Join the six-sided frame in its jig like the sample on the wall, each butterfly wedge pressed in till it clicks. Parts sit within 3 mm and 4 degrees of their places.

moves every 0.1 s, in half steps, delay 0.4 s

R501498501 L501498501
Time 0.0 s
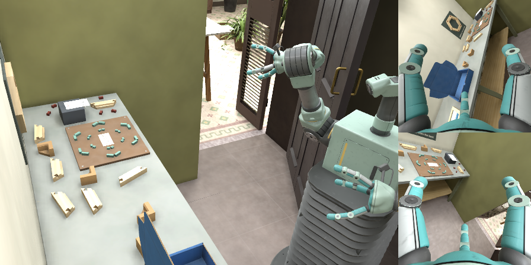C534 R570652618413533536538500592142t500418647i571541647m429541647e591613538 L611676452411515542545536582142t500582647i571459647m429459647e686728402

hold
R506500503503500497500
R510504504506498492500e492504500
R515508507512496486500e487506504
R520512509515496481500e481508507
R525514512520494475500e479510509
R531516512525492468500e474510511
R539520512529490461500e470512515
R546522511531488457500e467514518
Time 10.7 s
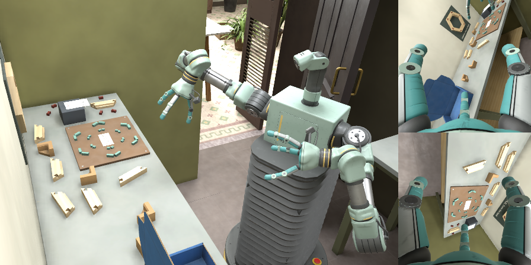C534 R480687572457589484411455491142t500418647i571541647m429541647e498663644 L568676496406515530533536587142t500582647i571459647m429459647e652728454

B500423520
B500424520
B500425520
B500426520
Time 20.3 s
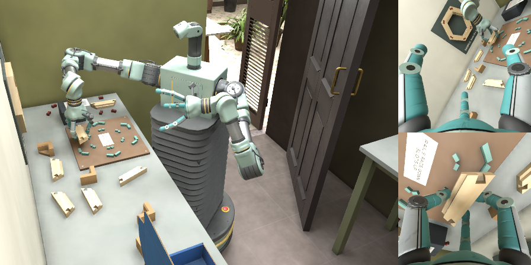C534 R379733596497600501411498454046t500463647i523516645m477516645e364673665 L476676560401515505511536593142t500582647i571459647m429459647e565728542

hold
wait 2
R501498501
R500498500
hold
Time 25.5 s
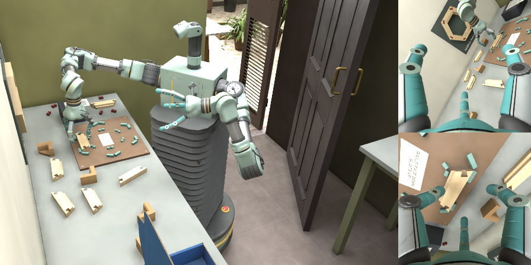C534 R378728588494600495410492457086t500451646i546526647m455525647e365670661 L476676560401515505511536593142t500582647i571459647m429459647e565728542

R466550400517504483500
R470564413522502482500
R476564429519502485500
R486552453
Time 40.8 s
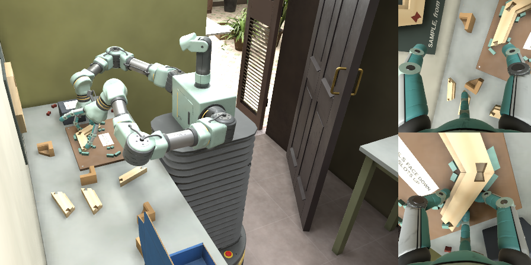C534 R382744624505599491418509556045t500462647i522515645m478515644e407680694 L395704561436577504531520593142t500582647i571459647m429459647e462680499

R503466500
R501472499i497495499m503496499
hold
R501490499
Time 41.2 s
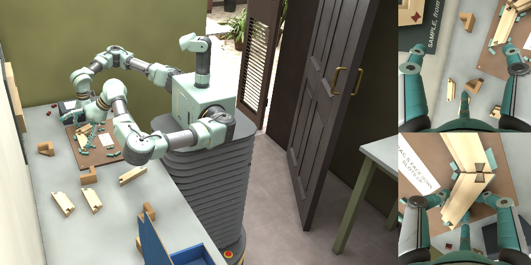C534 R382741624505599490418510556045t500462647i522515645m478515645e407679694 L394704561436577504531520593142t500582647i571459647m429459647e462680499

hold
hold
hold
hold
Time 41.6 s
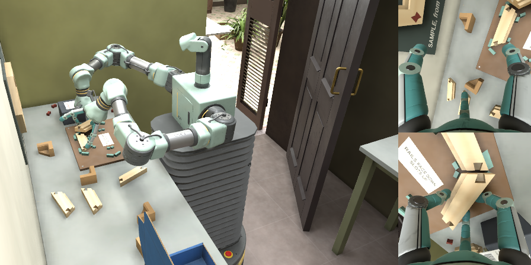C534 R382737624505599490418510556045t500463647i522516645m478517645e407677694 L395704561436577504531521593142t500582647i571459647m429459647e462680499

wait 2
R504502499499498499500
R506508500
R506514500
R506516500
R504514499
R504510496
R503510494
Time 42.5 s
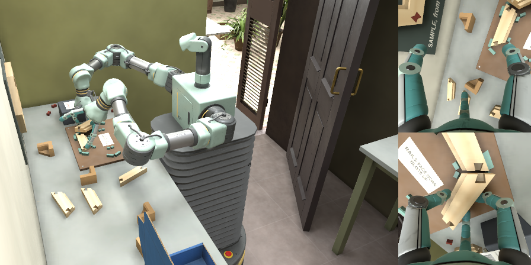C534 R382738624506599490417510555045t500463647i522516645m478517645e407677694 L395704561436577504531520593142t500582647i571459647m429459647e462680499

R504512496
R503512497
R503510500
R501506499t500511497i496494498m502493498
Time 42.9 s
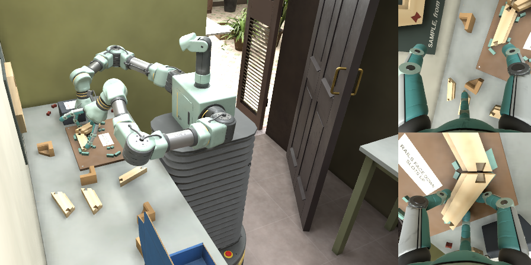C534 R382741624506599490417511555045t500463647i522516645m478517645e407679694 L395704561436577504531520593142t500582647i571459647m429459647e462680499

R501504499
hold
Ri497494498m503494499
hold
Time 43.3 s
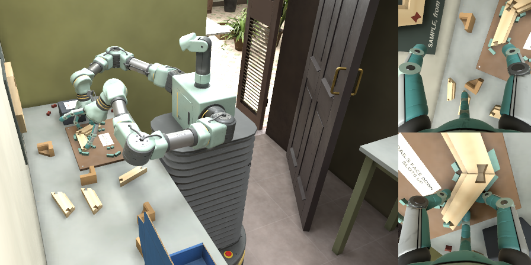C534 R382743623506599490417511555045t500463647i522516645m478517645e407680694 L395704561436577504531520593142t500582647i571459647m429459647e462680499

hold
Rt500510497i498495498m502495499
Rt500506498i503498500m497498500
Rt500501499i509501501m492501501
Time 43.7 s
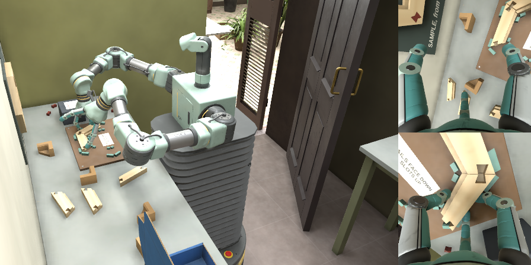C534 R382744623506599490417510555045t500463647i521517645m478517644e407680694 L395704561436577504531521593142t500582647i571459647m429459647e462680499

Rt500499500i510502502m490502502
Ri511502502m489502503
Rt500501500i508501502m488502503
Ri508501501m488502502
Ri508501501m488502502
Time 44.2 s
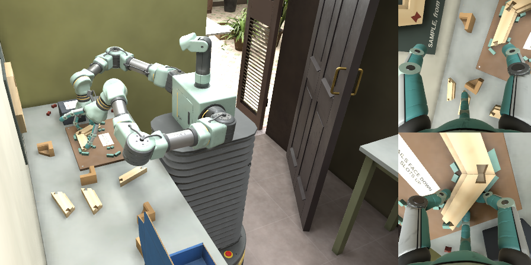C534 R382744623506599490417510555047t500463647i523517645m477517644e406680694 L395704561436577504531520593142t500582647i571459647m429459647e462680499

Ri509501501m487502502
R504502502499500499500t500502499m486502502
Ri510501501m485502502
Ri511501501m484503502
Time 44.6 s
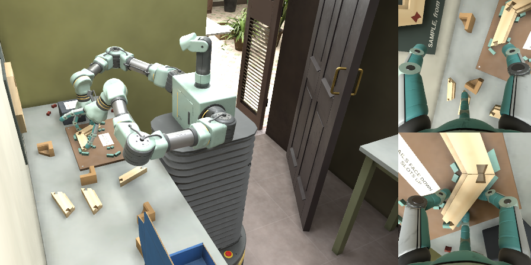C534 R382744623505599490417510555054t500462647i529519646m473518645e406680694 L395704561436577504531521593142t500582647i571459647m429459647e462680499

Ri512500501m483503502
R503500500t500496500i517503501m477506502
R503496500t500488500i525508500m469510500
R504490502t500487500i527509499m466511499
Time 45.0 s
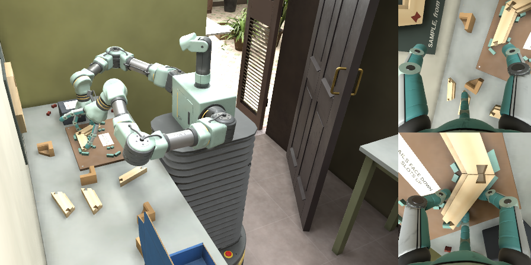C534 R382744623506599489417511555054t500462646i529519646m473518646e407680694 L395704561436577504531520593142t500582647i571459647m429459647e462680499

R504484502t500492500i529509499m466512498
R503474503t500498500i531509498m465511497
R503462506i530509498m466511497
R507446516501504501500i506503499m470510496
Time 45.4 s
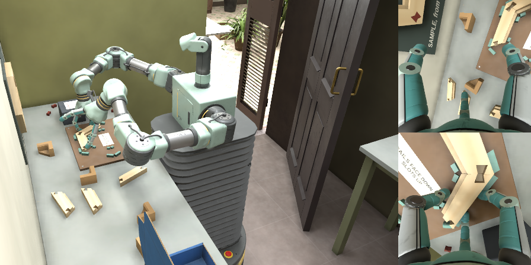C534 R382743623506599490417511555059t500458646i530519646m470519646e407680694 L395704561436577504531520593142t500582647i571459647m429459647e462680499

R505424526500508508500i488498501m501501500
R507414540502512517500i483496502m519495502
R507416554504518527500m522493503
R508424567503520535500m516495502
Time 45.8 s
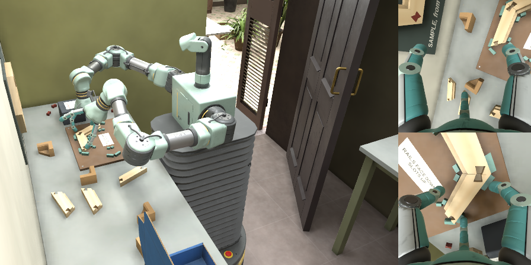C534 R382740623506599490417511555101t500450646i557528645m444528645e407678694 L394704561436577504531520593142t500582647i571459647m429459647e462680499

R509434579505522540500i497499500
R510444589506522541500
R510454598507522540500
R510466606509524536500
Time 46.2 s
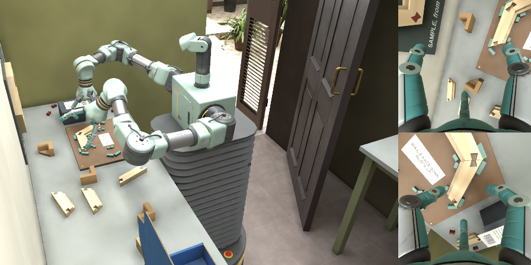C534 R382725631494599490421501562087t500451646i545525646m452526646e414672703 L395704561436577504531520593142t500582647i571459647m429459647e462680499

R508480616508526523500
R507492623507526507500
R505502625503526486500
R504510620499524470500
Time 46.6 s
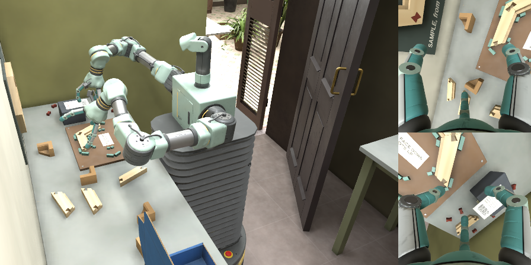C534 R383716645471596495431483570083t500451646i543525646m457525647e422673713 L395704561436577504531520593142t500582647i571459647m429459647e462680499

R501522612497522462500
R502534603494522459500
R502552595491522459500
R504568582491520464500
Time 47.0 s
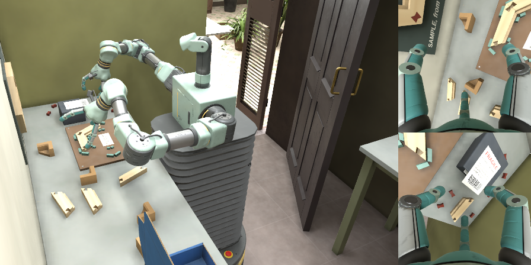C534 R383714666464593503444475579083t500451646i543525646m457525647e433681724 L395704561436577504531520593142t500582647i571459647m429459647e462680499

R503586561494516476500
R503588538496512487500
R504574518
R503548506
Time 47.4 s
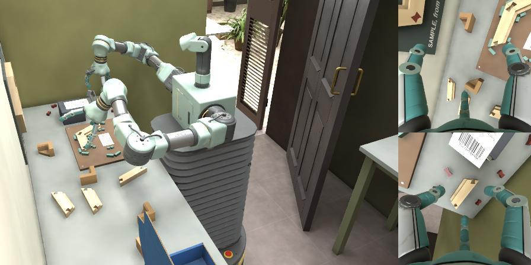C534 R384720685488599503451492587083t500451646i543525646m457525647e439687728 L395704561436577504531520593142t500582647i571459647m429459647e462680499

R503522500
hold
hold
hold
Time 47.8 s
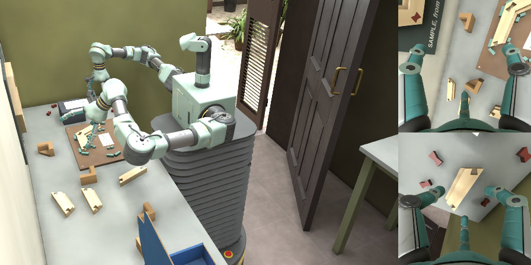C534 R384735694500600500458501591083t500451646i543525646m457525647e442692731 L395704561436577504531521593142t500582647i571459647m429459647e462680499

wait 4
R507508493t500505500i496497500m504497500
R509520489501502499500
R510534490t500505500i496497500m504497500
R506538494t500505500i496498500m504498500
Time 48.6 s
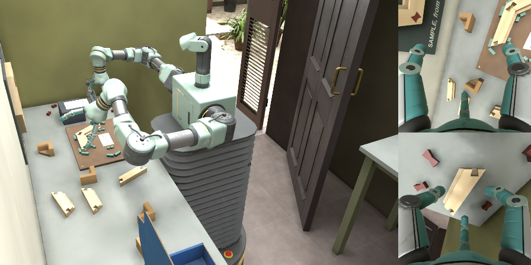C534 R384739694500600500458500591083t500451646i543525646m457525647e443692731 L395704561436577504531520593142t500582647i571459647m429459647e462680499

R503532497t500505500i496498500m505498500
R503522500t500505500i496498500m505498500
R503510500t500505500i496498500m505497500
Rt500505500i496498500m505497500
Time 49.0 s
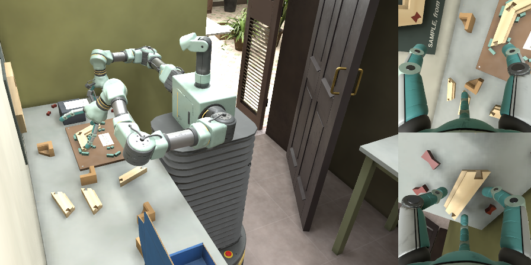C534 R385743693501600500459500591073t500456646i539522646m461522647e443693731 L395704561436577504531520593142t500582647i571459647m429459647e462680499

Rt500505500i496498500m505497500
Rt500505500i496498500
Rt500499500i501500500m505497500
Rt500501500i499499500m502498500
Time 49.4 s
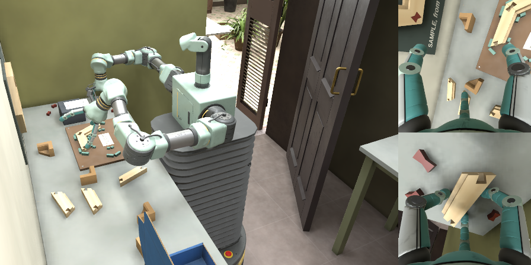C534 R385747693500600500459500591063t500462647i535520646m466520647e444693731 L395704561436577504531520593142t500582647i571459647m429459647e462680499

R501496499t500505499i495496499m506496498
R501494499t500510498i490494498m509494497
R501488499t500511497i489493497m511493496
R503478500i492493497m508493497
R503466500t500512497i494492498m506492498
R503458500t500511497i496492498
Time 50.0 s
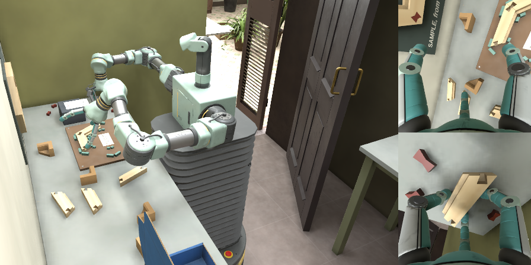C534 R385747693501600500459500591057t500463647i532519646m469519647e444693731 L395704561436577504531520593142t500582647i571459647m429459647e462680499

R501458499m504491498
R501466499
R501478499
Ri493494498m507493497
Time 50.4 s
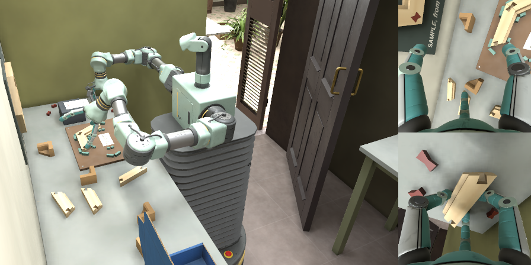C534 R385745693501600500459500591050t500465647i526518645m474518645e443693731 L395704561436577504531520593142t500582647i571459647m429459647e462680499

hold
hold
R504484499
R504466499i496493498m506493498
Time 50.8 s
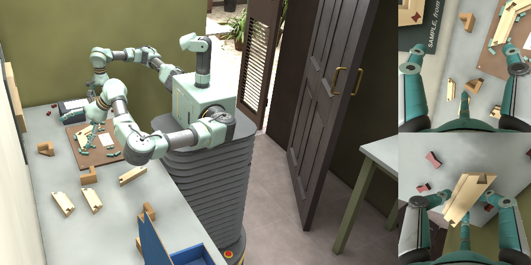C534 R385739693500600500459500591050t500464647i526518645m474517646e443692731 L395704561436577504531520593142t500582647i571459647m429459647e462680499

R506436492
R510416482501504504500
R521406458504512513500
R531408431506518524500
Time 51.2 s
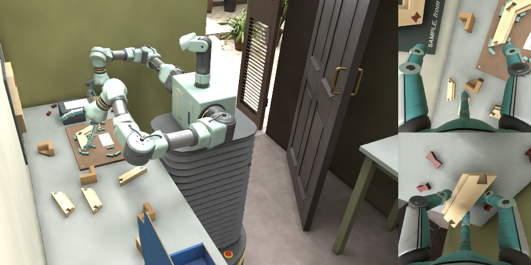C534 R385738693501600500459500591048t500465647i524518645m475518645e443692731 L395704561436577504531521593142t500582647i571459647m429459647e462680499

R541420406505524528500
R548436391501526527500
R551458380495528515500
R553478375491526503500e446450458
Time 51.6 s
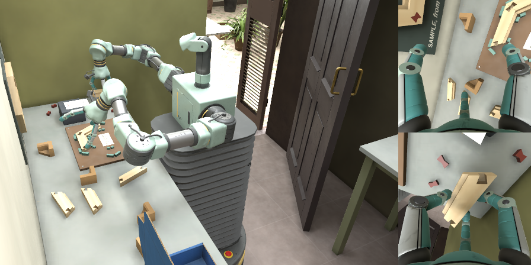C534 R387724689496600501463497593048t500464647i524518645m476518645e440688729 L395704561436577504531521593142t500582647i571459647m429459647e462680499

R550502375489526488500e438450446
R548522377488526478500
R544548384489528474500
R542568394491528476500
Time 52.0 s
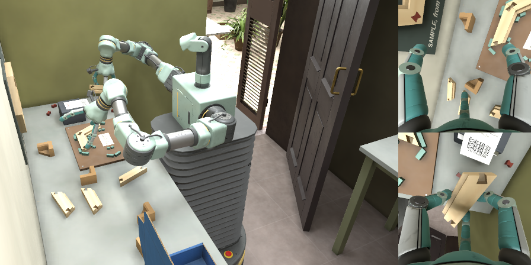C534 R394714670482598504478492597047t500464647i524518645m476518645e433682724 L395704561436577504531520593142t500582647i571459647m429459647e462680499

R536580410493526481500
R532582426495522486500
R521570450
R512550472
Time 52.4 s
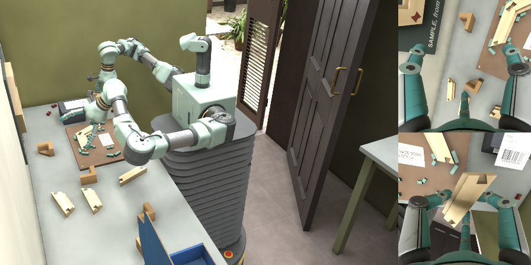C534 R401717651492600501492499600047t500464647i524518645m476518645e424676716 L395704561436577504531520593142t500582647i571459647m429459647e462680499

R506526489
hold
hold
hold
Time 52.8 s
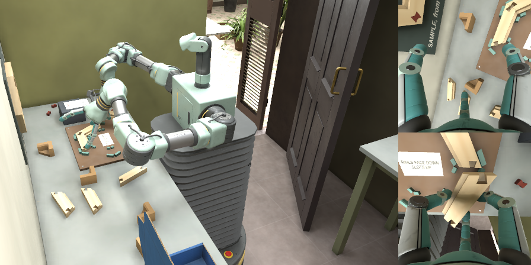C534 R407732637501600499505501600047t500464647i524518645m476518645e415680707 L395704561436577504531521593142t500582647i571459647m429459647e462680499

hold
hold
hold
hold
R504508502500502503500
